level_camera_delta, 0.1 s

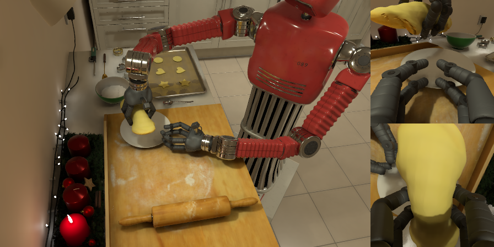R -130 781 757, -6 100 -7, -88 -9 -46, 27, tips 18 -25 147, 18 18 147, -18 15 146, -18 -22 146. L -25 839 744, -92 14 36, 36 0 93, 12, tips 18 14 147, 18 -14 147, -18 -14 146, -18 14 147. Camera 899, 4 72 69, 100 -6 0

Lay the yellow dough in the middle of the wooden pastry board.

R522496457498487503496t500502500i500498499m500499500r500500500 L500502500500500500499t500500500i500500499m500500500r500500500
